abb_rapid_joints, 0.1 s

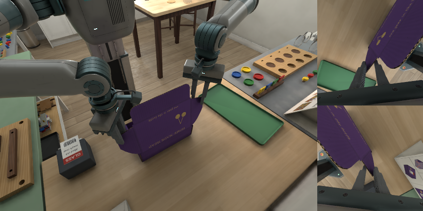R joints 93 38 -105 110 -92 77 -155, 563 -174 208, 0 1 -100, 74 -67 -1, 23. L joints 89 35 -98 107 -94 82 -160, 577 155 209, 0 0 -100, -79 -61 0, 26. Torso joints 815. Base. Camera 877 -192 674, -58 32 -75, 53 85 -5
T_ROB_R: MoveAbsJ [93.5,38.0,-104.6,110.4,-91.8,77.0,-155.5], vmax, fine, tool0;
T_ROB_R: g_MoveTo 23.4;
T_ROB_L: MoveAbsJ [88.8,35.4,-97.9,107.1,-93.7,82.2,-160.3], vmax, fine, tool0;
T_ROB_L: g_MoveTo 26.1;
Set_torso [815.0];
Set_base [0.0,0.0,0.0];

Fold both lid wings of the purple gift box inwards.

T_ROB_R: MoveAbsJ [93.4,38.0,-104.6,110.5,-91.8,77.0,-155.4], vmax, fine, tool0;
T_ROB_R: g_MoveTo 0.0;
T_ROB_L: MoveAbsJ [88.8,35.3,-97.8,106.9,-93.7,82.2,-160.8], vmax, fine, tool0;
T_ROB_L: g_MoveTo 0.0;
Set_base [-0.1,0.0,0.0];
